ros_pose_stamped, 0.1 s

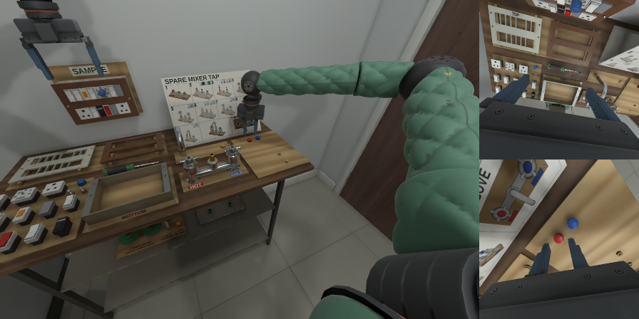R 768 -354 899, 0 0 -100, -57 -82 0, 35. L 828 185 1176, 0 0 -100, 0 -100 0, 110. Base. Head -23 38. Camera 142 -35 1294, 72 -31 -62, -39 -92 0
right_pose: {position: {x: 0.7676, y: -0.3537, z: 0.8991}, orientation: {x: -0.955, y: 0.297, z: 0.003, w: 0.001}}
right_gripper: {position: 0.0355}
left_pose: {position: {x: 0.8275, y: 0.1850, z: 1.1761}, orientation: {x: -1.000, y: 0.000, z: 0.001, w: 0.001}}
left_gripper: {position: 0.1100}
base: {forward: 0.0000, left: 0.0000, turn_left: 0.000}
head: {pan: -0.402, tilt: 0.663}

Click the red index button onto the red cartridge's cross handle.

right_pose: {position: {x: 0.7672, y: -0.3540, z: 0.8948}, orientation: {x: -0.955, y: 0.295, z: 0.002, w: 0.001}}
left_pose: {position: {x: 0.8275, y: 0.1850, z: 1.1762}, orientation: {x: -1.000, y: 0.000, z: 0.001, w: 0.001}}
base: {forward: 0.0000, left: -0.0001, turn_left: 0.000}
